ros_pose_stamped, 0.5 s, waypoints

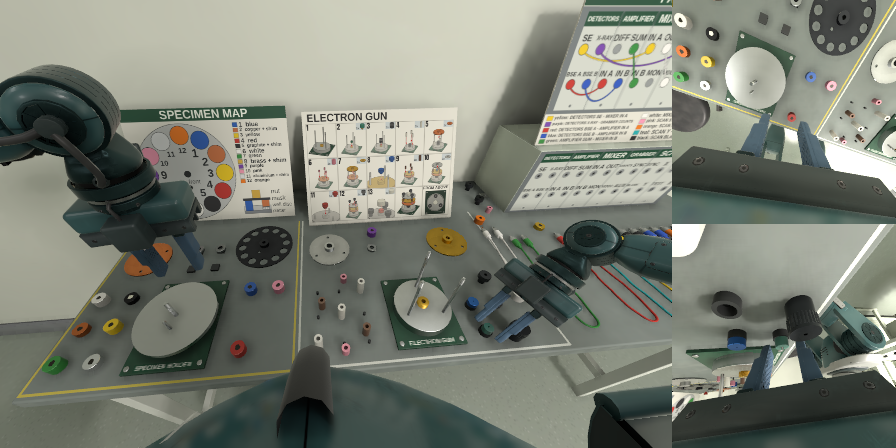R 282 -312 30, -25 61 -76, -92 -38 -1, 32. L 346 202 191, 0 0 -100, 15 -99 0, 40. Base. Camera 112 -7 466, 73 -6 -68, -9 -100 0
right_pose: {position: {x: 0.2822, y: -0.3124, z: 0.0298}, orientation: {x: -0.780, y: 0.520, z: 0.289, w: 0.196}}
right_gripper: {position: 0.0323}
left_pose: {position: {x: 0.3457, y: 0.2020, z: 0.1911}, orientation: {x: 0.997, y: 0.075, z: 0.001, w: 0.002}}
left_gripper: {position: 0.0397}
base: {forward: 0.0000, left: 0.0000, turn_left: 0.000}

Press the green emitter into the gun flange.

right_pose: {position: {x: 0.2821, y: -0.3125, z: 0.0301}, orientation: {x: -0.780, y: 0.520, z: 0.289, w: 0.196}}
right_gripper: {position: 0.0003}
left_pose: {position: {x: 0.3456, y: 0.2020, z: 0.1911}, orientation: {x: 0.997, y: 0.075, z: 0.001, w: 0.002}}
